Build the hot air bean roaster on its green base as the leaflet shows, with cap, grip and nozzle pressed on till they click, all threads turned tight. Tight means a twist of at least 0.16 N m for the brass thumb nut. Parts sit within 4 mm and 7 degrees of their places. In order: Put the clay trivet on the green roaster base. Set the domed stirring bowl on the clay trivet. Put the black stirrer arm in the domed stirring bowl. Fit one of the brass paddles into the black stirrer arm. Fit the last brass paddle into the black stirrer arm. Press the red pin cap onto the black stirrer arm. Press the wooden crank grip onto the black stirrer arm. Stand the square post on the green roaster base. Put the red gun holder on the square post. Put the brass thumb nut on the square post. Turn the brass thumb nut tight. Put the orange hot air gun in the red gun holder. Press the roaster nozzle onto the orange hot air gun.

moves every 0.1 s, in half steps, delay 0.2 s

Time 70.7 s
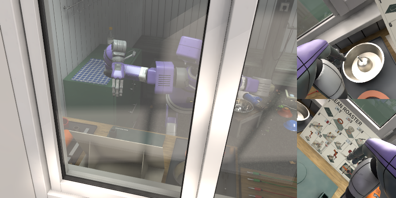C530 R472692601500600500500500400096t515488623i521606624m504606625r487607622e454698673 L570707551500600500500500600096t515512623i521394624m504394625r487393622e645670581

hold
Lm500502500
Li498500500m500519499r500511501
Li496500500m500544485r500542494
Li495500500m501555462r502563467
Lm502541456r503551448
Li498500500m502518469r503524456
Lm501504487r501504478
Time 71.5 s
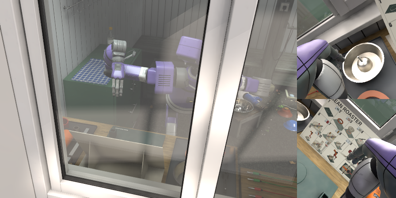C530 R472692601500600500500500400096t515488623i521606624m504606625r487607622e454698673 L570707551500600500500500600073t515512623i516395624m505452591r489457591e645670581

Lm500501494r500500492
Lm500500495r500499496
Lm500500497 B500498496
B500491486
B500483474
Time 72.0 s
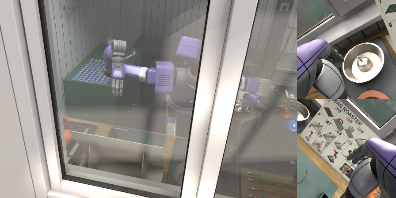C530 R471692601500600500500500400096t515488623i521606624m504606625r487607622e454698673 L569707551500600500500500600072t515512623i515394624m506456575r490460567e644670580

B500475463
B500471456
B500470453
B500472455
B500476462
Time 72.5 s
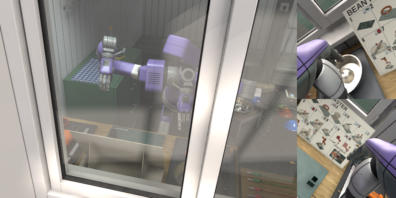C530 R450693617500600500486500401096t515488623i521606624m504606625r487607622e442698690 L540707554500600500514500599072t515512623i515394624m506456575r490460567e619670573

B500482473
B500491487
hold
hold
hold
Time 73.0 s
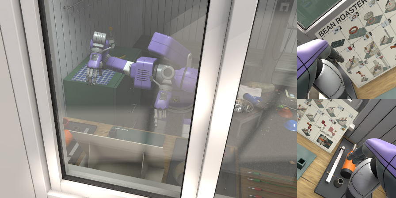C530 R437693628500600500478500402096t515488623i521606624m504606625r487607622e436698702 L522707558500600500522500598072t515512623i515394624m506456575r490460567e602670570

hold
hold
hold
hold
L508508498500506500500t500496501i500503501
L518518498500512500500t500491502i500509502
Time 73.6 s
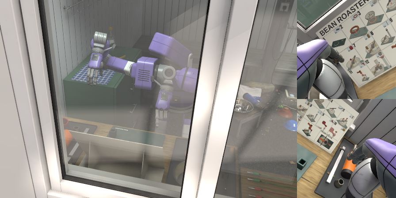C530 R438692627500600500478500402096t515488623i521606624m504606625r487607622e437698701 L523707557500600500522500598072t515512623i515394624m506456575r490460567e603670570

L533532497500522500500t500489501i500511501
L545544496500530500500t500488500i500512500
L554554494500536500500t500490496i500511493
L554558494500538500500t500490490i500513486
L554562494500540500500t500488483i500511483
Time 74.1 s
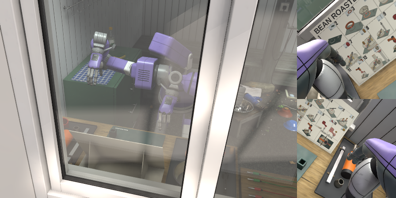C530 R438692627500600500478500402096t515488623i521606624m504606625r487607622e437698701 L531715557500600500539500592051t515498624i516409625m506456575r490460567e617678569

L552560493500540500500i501510489e584548525
L554562494502540501500t501489491i501503495e584546533
L553562496502538501500t500496497i500503499e574542536
L551560495500538500500t500497499i500503500
L549562494500538500500i500503500r500500499
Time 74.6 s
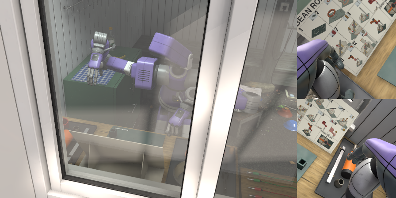C530 R438693627500600500478500402096t515488623i521606624m504606625r487607622e437698701 L545731555500600500570500572026t516482607i516425607m506456575r490460567e640692576

L549564494500538500500t501492498i502509497m500500497r500500497
L549564494500540500500t500498500i500501500m500500499r499500500
L547562494500538500500t501494499i501506499m500500499r500500499
L542558494500534500500t500502501i499496502m500500502r500500501
L531542496500526500500
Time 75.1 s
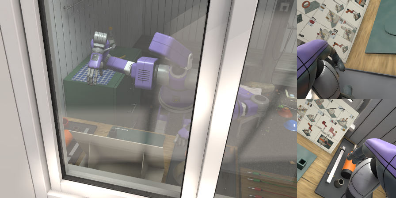C530 R438692627500600500478500402096t515488623i521606624m504606625r487607622e437698701 L558748554500600500591500543018t516477606i517431606m506456573r490460565e653701586

L520528499500518500500m500500501r500500501
L510514499i500499500
L503504499
hold
hold
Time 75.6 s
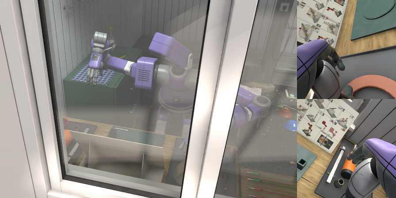C530 R438692627500600500478500402096t515488623i521606624m504606625r487607622e437698701 L564756553499600500596501526021t516478606i517428608m506456574r490460566e655703588

L500508500
L500518500501502498500
L499532502
L499542502
L499544502e495510497
L500538500
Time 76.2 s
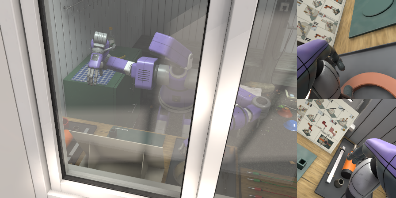C530 R438692627500600500478500402096t515488623i521606624m504606625r487607622e437698701 L564760553500600500597500526021t516478607i517428608m506456574r490460566e655705588

L500526500
L500516500
hold
L500504500
Lt501497500i500502501
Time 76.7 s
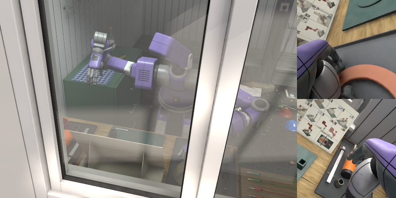C530 R438692627500600500478500402096t515488623i521606624m504606625r487607622e437698701 L564768553500600500597500526021t516478607i517429607m506456574r490460566e654707588

Lt501495500i500504501
hold
Li500505500
Lt500501500i501505500
Lt500503500
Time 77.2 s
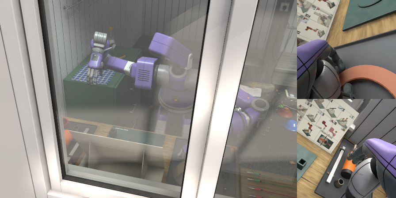C530 R438693628500600500478500402096t515488623i521606624m504606625r487607622e437698701 L564768553500600500597500526015t517474607i517431607m506456574r490460566e654707588

Li500504501
L502502501i500504501
Li500504500
Li501505500
Li501505500
Lt500499500i500501500
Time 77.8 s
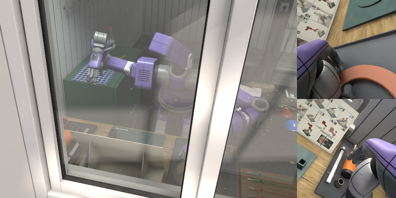C530 R438693628500600500478500402096t515488623i521606624m504606625r487607622e437698701 L564768553500600500597500526015t517477607i518438608m506457574r490460566e654707588

Lt500491497i501507496m500500499r500500499
Lt501483494i502514492m500500497r500500497
Lt502479491i504518488
Lm500500497r500500497
Lt503479489i505521487m500500497r500500497
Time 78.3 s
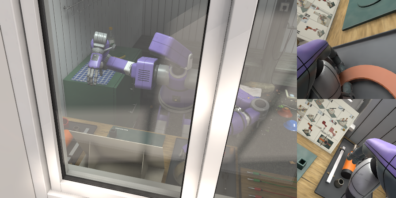C530 R438692628500600500478500402096t515488623i521606624m504606625r487607622e437698701 L564768553500600500597500526009t517472606i518440607m506456572r490460564e654707588

L500498500t502479489m500500497
L500494500m500500497r500500497
L500482500i505522486m500500497r500499497
L500468500
L498458499i505522485m500500497r500499498
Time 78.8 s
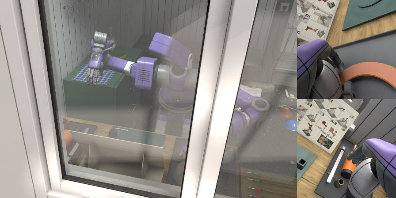C530 R438693627500600500478500402096t515488623i521606624m504606625r487607622e437698701 L564767553500600500597500526008t519471607i518439608m506456567r490459559e654707588

L500456500
L500464500m500499497r500499498
L500476500
L498488499
hold
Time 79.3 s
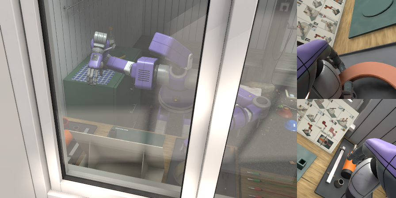C530 R438692627500600500478500402096t515488623i521606624m504606625r487607622e437698701 L564758553500600500597500526008t519470608i518439608m506456563r490458557e655704588

L500498500499500497500
hold
L500498500501500498500
hold
Lt499480488r500499500
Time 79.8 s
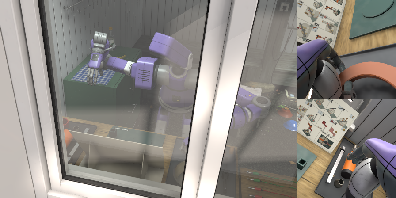C530 R438692627500600500478500402096t515488623i521606624m504606625r487607622e437698701 L564757553501600500597499526008t519470608i518439608m506455563r490458556e655704588

L500496500
L498486496
L494470491503502499500
L489446484506502502500
L483424475508502503500e476474478
L472414470511502502500e464466467
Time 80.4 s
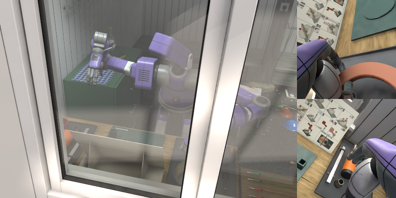C530 R438692627500600500478500402096t515488623i521606624m504606625r487607622e437698701 L563753552500600501597499525008t519470608i518439608m506455563r490457556e653702586

L458416468512504503500e452466460
L442428472509504504500
L429444480508502503500
L417468496508500503500
L410492511505498503500
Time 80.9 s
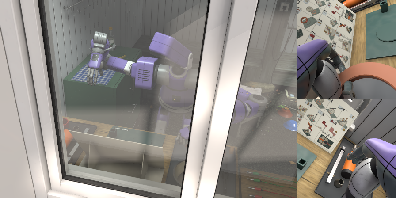C530 R438693627500600500478500402096t515488623i521606624m504606625r487607622e437698701 L552733545496599510597501522008t519470608i518439608m506455563r490457556e640695576

L410514525e442500472
L416530538e448498478
L418542549497498501500e453502481
L426548555t499481487i505523484e453508484
L431552558496498500500e450512485
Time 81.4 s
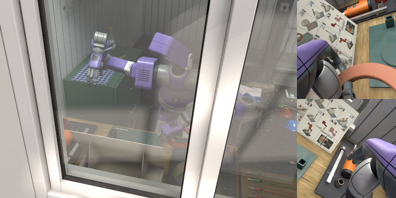C530 R438692627500600500478500402096t515488623i521606624m504606625r487607622e437698702 L529734550494599513597502523008t519470608i518439608m506455563r490457556e625695569

L433548559494498498500e445510486
L434552562495498497500e435514487
L432552561495498497500e431516489
L431550558495498497500e422518492
L429548554493498496500e417522496
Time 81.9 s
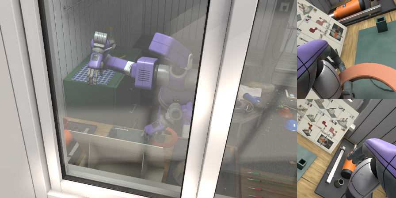C530 R438692627500600500478500402096t515488623i521606624m504606625r487607622e437698701 L510748566496600509597502525008t519470607i518439609m506455563r490457556e609698565

L428542542493500493500e411518502
L428536527493502493500e415516507
L445526512494502494500e435510508
L462514504e455502507
L482504498497500498500
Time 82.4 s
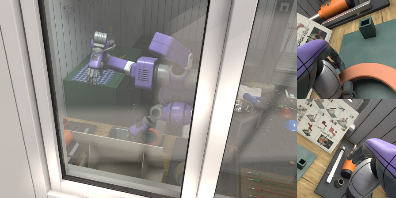C530 R438692627500600500478500402096t515488623i521606624m504606625r487607622e437698701 L493759576500600503597499525008t519470607i518439609m506455563r490457556e590703565

L494500498498500499500
hold
hold
L502500501499500502500t498481488
L501500503500500504500
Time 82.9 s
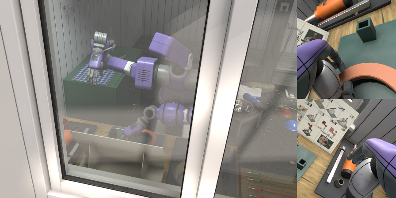C530 R438692627500600500478500402096t515488623i521606624m504606625r487607622e437698701 L487762577501600501597499525008t519470608i518439609m506455563r490457556e584703566

L501502503500500504500
L501506503498500506500
L502508504498500506500
L501508503500500504500
L500508500
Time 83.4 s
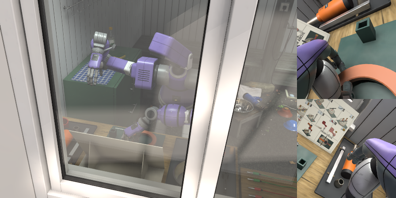C530 R438693627500600500478500402096t515488623i521606624m504606625r487607622e437698701 L487763577496600500597504525008t517470608i518439609m506455563r490457556e586705566

L500508500
L500506500
hold
hold
L500496500
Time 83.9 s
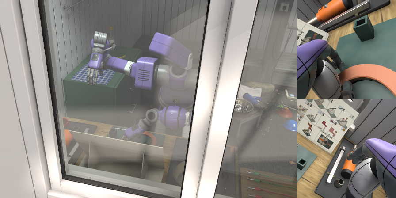C530 R438692627500600500478500402096t515488623i521606624m504606625r487607622e437698701 L487765577494600500597506525008t517470608i518439609m506455563r490457556e587707566

L500492500
L500486500
L502482501
L502484501
L500490500
hold
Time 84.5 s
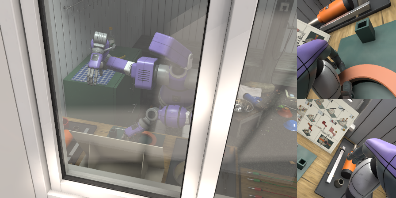C530 R438693627500600500478500402096t515488623i521606624m504606625r487607622e437698701 L487762577494600500597506525008t517470608i518439609m506455563r490457556e587706566

L500496500
hold
L500498500
hold
L499502502
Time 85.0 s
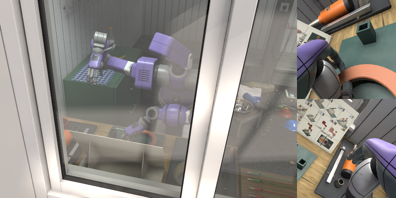C530 R438692627500600500478500402096t515488623i521606624m504606625r487607622e437698701 L487761577494600500597506525008t517470608i518439609m506455563r490457556e587705566

L500504504500500500500
L498508506502500501500
L500510504501500503500
L499510502
L501510503
L499506502
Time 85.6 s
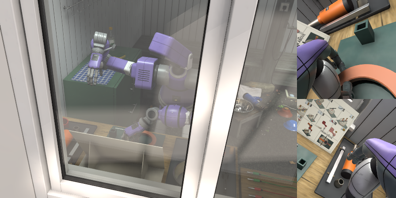C530 R438693627500600500478500402096t515488623i521606624m504606625r487607622e437698701 L487763578492600500597507525008t517470608i518439609m506455563r490457556e587708566

L500504500
hold
hold
Lt499486491i503519488
Lt500495498i501507497
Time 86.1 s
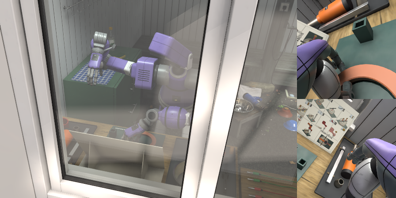C530 R438692627500600500478500402096t515488623i521606624m504606625r487607622e437698701 L487765578492600500597507525008t517470607i518439609m506455563r490457556e587709566

Lt500501500i499500500
L500500500t500502500i499499500
Lt500502500i500498500
Lt500503500i500498499
Lt499506501i499493499m500500502r500501501
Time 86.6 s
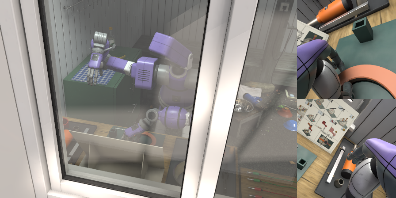C530 R438692627500600500478500402096t515488623i521606624m504606625r487607622e437698701 L487765578493600500597507525010t517472608i518437610m506455563r490457556e587709566

Lt499510500i498491498m500501506r500501505
Lt500509500i499493499r500503507
Lt500507499i500498499m500500506r500502507
Lt500503498m500500506r500501505
L500496500
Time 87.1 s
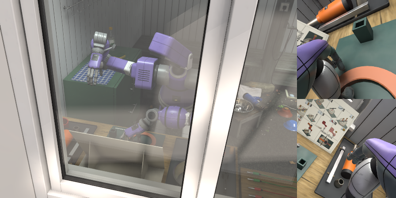C530 R438692627500600500478500402096t515488623i521606624m504606625r487607622e437698701 L487765578493600500597507525025t516482607i517428608m506456569r490460563e587708566

L500490500t502499499
L500474500t501497500m500500501r500500501e502478497
L500458500t500496500e502470497
L500446500e502464497
L500442500e502462497
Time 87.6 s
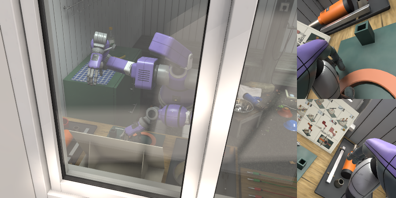C530 R438692627500600500478500402096t515488623i521606624m504606625r487607622e437698701 L487760578493600500597507525023t517480606i517429607m506456574r490460566e587705566

L500454500t500499500
L499470502
L499486502
hold
hold
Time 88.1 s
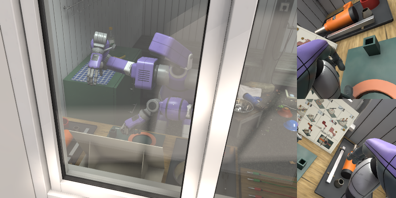C530 R438692627500600500478500402096t515488623i521606624m504606625r487607622e437698701 L487749578493600500597507525020t517478606i517429607m506456574r490460566e587698565

hold
Lt500500501i499499502m500500501
Lt501505509i499492511m499499512r500501505
Lt501517516i501479517m498488533r499500525
Lt501528516i503473514m498459547r498473550
Lt497528508i504479506m499446538r498445550
Lt498517500i504491500m500456516r498436528
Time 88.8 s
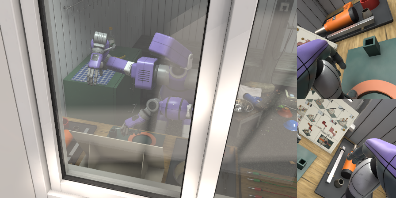C530 R438692627500600500478500402096t515488623i521606624m504606625r487607622e437698701 L487749578493600500597507525054t518494623i517407625m504444609r489458594e587698565

Lt498507498i502495499m500473502r500464507
Lm500487499r500482497
Lr500493498
hold
hold
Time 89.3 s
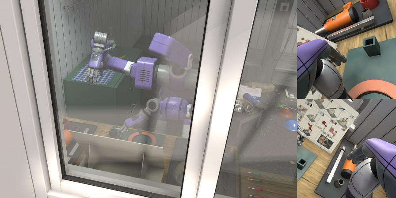C530 R438692627500600500478500402096t515488623i521606624m504606625r487607622e437698701 L487749578493600500597507525096t515511623i521397625m504394625r488395622e587698565

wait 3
L515496495t500493501i500502500m500503500r500503500
L533492490i500504500m500505500r500505500
L556484484i500503500m500505500r500505500
L576480478501500498500m500505500r500505500e579482496
L591480473e594478501
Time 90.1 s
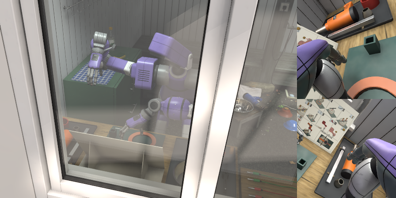C530 R438693627500600500478500402096t515488623i521606624m504606625r487607622e437698701 L490749578493600500597507525093t515506624i521401626m504396625r488396622e590698565

L597482468499500497500
L597484460t500498501i501493498
L594484454500500496500t500500501i501497498
L587486447i500498498
L584486440i500499499e574490526
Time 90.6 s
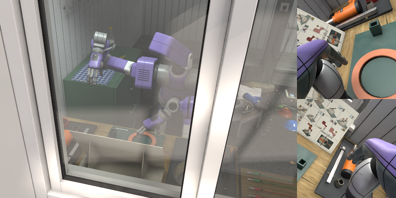C530 R438693627500600500478500402096t515488623i521606624m504606625r487607622e437698702 L516743568494600499597506525087t515504624i521403627m504401625r488401622e620694567

L581488433502498497500i500497498
L577488428i500496498
L572490422499500497500t500500499i500496498
L568492420499500497500i500496498
L563492417499500497500i501496498
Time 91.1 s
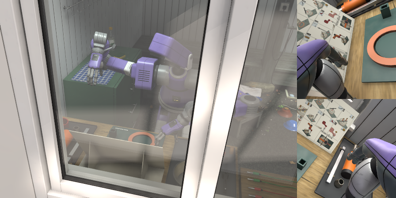C530 R438692627500600500478500402096t515488623i521606624m504606625r487607622e436699701 L536740553496600500597504526086t515505625i521406627m504401625r488401622e635693573

L561492413500500496500i501496498e508498505
L560494410i500496498e498500499
L555494412i500496498e490504493
L553498415499498497500i500496498e483504489
L548496422i500495498e482500491
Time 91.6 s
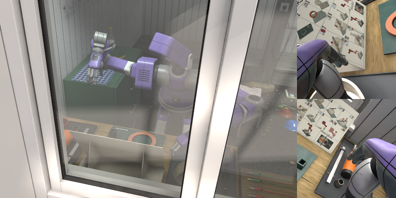C530 R438693628500600500478500402096t515488623i521606624m504606625r487607622e436699701 L555738528498600501597502526086t515505624i521406628m504401625r488401622e639695575

L538500441i500495498
L524500463i500495498
L512502482i500496498
Li501496498
Li501496498
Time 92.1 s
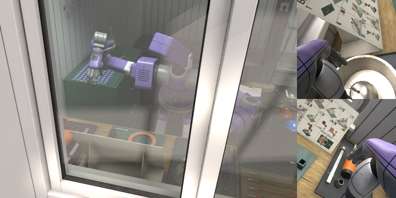C530 R438692627500600500478500402096t515488623i521606624m504606625r487607622e437698701 L565737513499600500596501526087t515505624i520406627m504401625r488401622e635696573

Li500496498
L500502500i500496498
L500510500i500496498
L500522500499500497500i500496498
L500540500i500495498
L497554501i500495498
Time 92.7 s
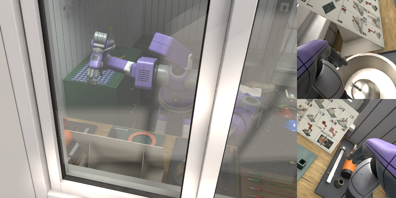C530 R438692627500600500478500402096t515488623i521606624m504606625r487607622e437698701 L565739512500600500596500526086t515505624i521406628m504401625r488401622e635697573

L498564499i501495498
L500562500i501496498
L500558500i500496498e499522502
L500546500i500496498e499514502
L500532500i500496498e499512502
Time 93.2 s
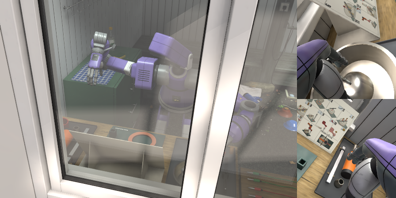C530 R438692627500600500478500402096t515488623i521606624m504606625r487607622e437698701 L565754512500600500596500526086t515505624i521406627m504401625r488401622e634704573

L500518500i500496498e498506499
L500508500i500496498
Li500496498
Li500495498
Lt500495500i501492498m500503500r500503500
